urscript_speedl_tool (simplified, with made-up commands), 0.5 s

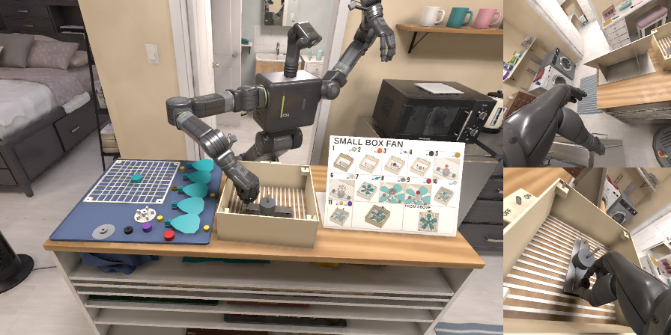R 0 585 707, 0 100 0, 94 0 -35, 9, tips 16 31 124, 16 65 125, 6 45 63, -10 42 56, -22 41 51. L 500 198 1160, 0 100 0, -40 0 92, 96, tips 15 12 123, 21 -106 124, 4 -106 125, -13 -107 122, -28 -104 102. Base. Camera 640, 2 55 84, 100 -3 0

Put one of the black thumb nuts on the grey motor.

right: speedl(in_tool([0.002, 0.003, 0.013, 0.00, 0.00, 0.00]), a=5)
right: rq_move(255)
right: set_thumb([0.000, 0.000, 0.000])
right: set_index([0.000, 0.000, 0.000])
right: set_middle([0.000, 0.000, 0.000])
right: set_ring([0.000, 0.000, 0.000])
right: set_little([0.000, 0.000, 0.000])
left: speedl(in_tool([0.000, 0.000, 0.000, 0.00, 0.00, 0.00]), a=5)
left: rq_move(0)
left: set_thumb([0.000, 0.000, 0.000])
left: set_index([0.000, 0.000, 0.000])
left: set_middle([0.000, 0.000, 0.000])
left: set_ring([0.000, 0.000, 0.000])
left: set_little([0.000, 0.000, 0.000])
set_base([0.000, 0.000, 0.000])
